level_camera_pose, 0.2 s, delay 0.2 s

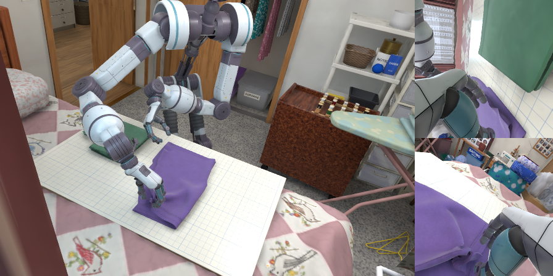R -98 900 840, 5 100 -2, 91 -6 -41, 40, tips 21 28 153, 30 88 154, 6 88 154. L -100 891 1256, 66 67 -35, 52 -7 85, 56, tips 21 -20 153, 30 -96 155, 6 -96 154. Base. Camera 978, 8 57 82, 99 -14 0
R476725460505600498591494459040t500500500i500500500m500500500 L475723564566567465552493585056t500500500i500500500m500500500 B500500500

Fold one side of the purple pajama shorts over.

R476731460505600498591495459040 Li500501500
